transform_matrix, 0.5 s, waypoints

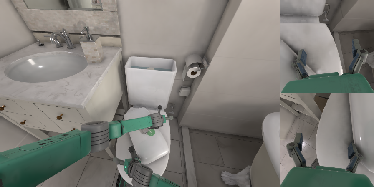R 289 130 492, 42 52 -74, 31 -85 -42, 116. L 596 -85 493, 58 -34 -74, 0 -91 41, 116. Base. Camera 122 13 1219, 69 12 -71, 17 -99 0
right matrix: 0.849 0.314 0.424 0.289 0.055 -0.853 0.519 0.130 0.525 -0.418 -0.742 0.492; gripper: 0.116
left matrix: 0.816 0.001 0.578 0.596 0.240 -0.911 -0.336 -0.085 0.526 0.413 -0.743 0.493; gripper: 0.116
base: 0.000 0.000 0.000

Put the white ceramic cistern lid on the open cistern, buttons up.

right matrix: 0.847 0.316 0.428 0.274 0.060 -0.856 0.513 0.083 0.528 -0.409 -0.744 0.493; gripper: 0.113
left matrix: 0.817 0.002 0.577 0.571 0.239 -0.911 -0.336 -0.033 0.525 0.412 -0.745 0.493
base: 0.000 -0.001 0.000
